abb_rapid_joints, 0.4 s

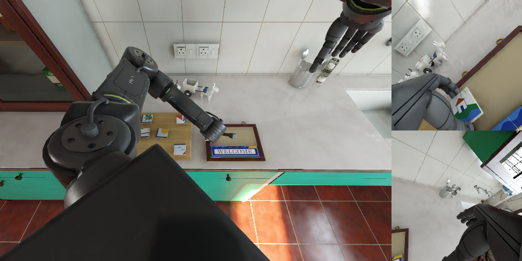R joints 137 -1 -116 80 105 -67 76, 531 92 467, 0 0 -100, 100 0 0, 81, tips 13 -10 103, 18 89 104, 3 90 105, -11 90 102, -24 88 86. L joints 75 56 -119 117 27 -81 130, 432 291 53, 0 1 -100, -70 -72 -1, 52, tips 13 -6 105, 20 -71 105, 5 -71 105, -8 -35 51, -18 -33 46. Torso joints 812. Base. Head 46 55. Camera 105 53 658, 40 41 -82, 72 -70 0
T_ROB_R: MoveAbsJ [136.9,-1.4,-115.8,79.5,105.5,-66.9,75.5], vmax, fine, tool0;
T_ROB_R: g_MoveTo 80.6;
T_ROB_R: Set_thumb [12.5,-10.3,103.3];
T_ROB_R: Set_index [17.8,89.0,104.3];
T_ROB_R: Set_middle [3.3,89.6,105.3];
T_ROB_R: Set_ring [-10.6,89.9,102.2];
T_ROB_R: Set_little [-23.7,87.8,85.8];
T_ROB_L: MoveAbsJ [74.8,55.8,-119.0,116.9,26.8,-80.5,129.6], vmax, fine, tool0;
T_ROB_L: g_MoveTo 52.0;
T_ROB_L: Set_thumb [13.2,-6.3,104.5];
T_ROB_L: Set_index [20.3,-70.7,105.2];
T_ROB_L: Set_middle [5.4,-71.2,105.2];
T_ROB_L: Set_ring [-8.2,-34.5,51.2];
T_ROB_L: Set_little [-18.2,-33.2,46.3];
Set_torso [811.9];
Set_base [0.0,0.0,0.0];
Set_head [45.9,55.0];

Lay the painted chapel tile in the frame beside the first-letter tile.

T_ROB_R: MoveAbsJ [136.9,-1.4,-115.7,79.6,105.5,-66.9,75.6], vmax, fine, tool0;
T_ROB_L: MoveAbsJ [73.5,50.9,-117.4,111.2,28.2,-79.7,130.0], vmax, fine, tool0;
T_ROB_L: g_MoveTo 37.4;
T_ROB_L: Set_thumb [12.9,-10.7,104.5];
T_ROB_L: Set_index [20.1,-67.9,105.1];
T_ROB_L: Set_middle [5.4,-69.5,104.6];
T_ROB_L: Set_ring [-8.2,-34.6,51.0];
T_ROB_L: Set_little [-18.0,-33.2,46.2];
Set_base [0.1,0.0,0.0];
